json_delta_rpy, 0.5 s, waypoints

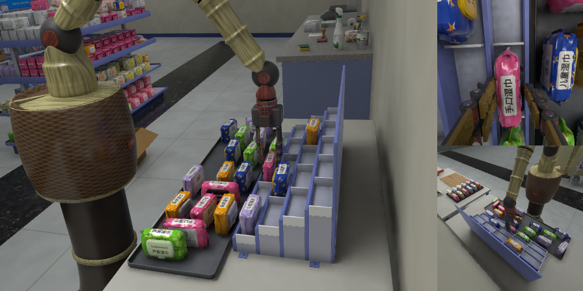R 686 -26 106, 0 0 -100, -99 12 0, 41. Base. Camera 780 -1194 678, -20 89 -40, 98 17 -10

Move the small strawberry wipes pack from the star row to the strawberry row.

{"arm": {"position": {"x": 1.0, "y": 9.0, "z": 104.0}, "rotation": {"roll": 0.1, "pitch": 0.0, "yaw": 0.0}, "grip": 0.29}, "base": {"forward": -0.1, "left": 0.1, "turn_left": 0.0}}
